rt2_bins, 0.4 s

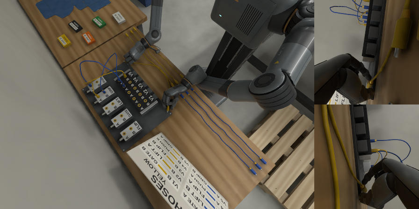R 556 -328 22, 61 -50 -61, 78 52 35, 9, tips 16 29 123, 25 64 125, 6 44 74, -13 40 67. L 553 63 23, 61 46 -64, -77 52 -35, 8, tips 16 -29 123, 25 -64 125, 6 -44 75, -13 -40 67. Base. Camera 729 240 754, -18 -29 -94, -78 62 -5

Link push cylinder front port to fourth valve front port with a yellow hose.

0 128 128 128 128 128 128 255 128 134 128 128 122 128 128 128 128 128 128 128 128 128 128 128 128 128 255 128 125 128 128 133 128 128 128 128 128 128 128 128 128 128
